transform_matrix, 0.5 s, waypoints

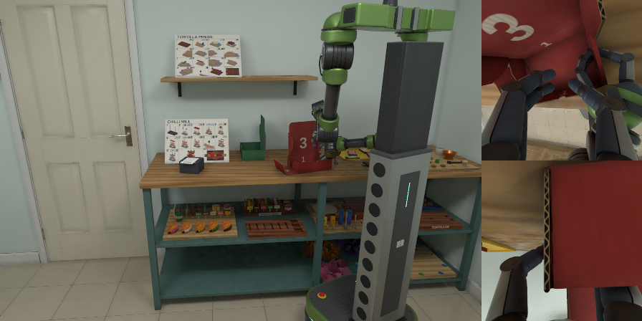R 504 -126 922, 73 -12 -67, 13 99 -3, 6, tips 0 -13 141, 12 10 143, -12 10 143. L 495 -59 1033, 30 11 -95, -56 -79 -27, 19, tips 0 19 145, 12 -17 147, -12 -18 147. Base. Camera -1032 1237 1542, 85 -43 -30, -45 -89 -1
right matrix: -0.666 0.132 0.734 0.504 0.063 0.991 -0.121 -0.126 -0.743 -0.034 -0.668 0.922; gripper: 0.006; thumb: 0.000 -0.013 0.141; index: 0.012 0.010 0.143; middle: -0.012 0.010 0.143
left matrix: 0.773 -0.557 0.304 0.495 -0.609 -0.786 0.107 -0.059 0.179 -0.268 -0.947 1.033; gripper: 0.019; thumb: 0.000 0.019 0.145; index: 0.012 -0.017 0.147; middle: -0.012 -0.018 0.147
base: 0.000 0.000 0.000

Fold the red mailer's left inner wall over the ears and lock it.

right matrix: -0.765 0.117 0.634 0.495 0.099 0.993 -0.065 -0.125 -0.637 0.013 -0.771 0.946; gripper: 0.000; thumb: 0.000 -0.009 0.139; index: 0.012 0.008 0.142; middle: -0.012 0.007 0.142
left matrix: 0.080 -0.878 0.473 0.501 -0.922 -0.246 -0.300 0.041 0.379 -0.412 -0.829 1.039; gripper: 0.020; thumb: 0.000 0.018 0.145; index: 0.012 -0.018 0.146; middle: -0.012 -0.018 0.146
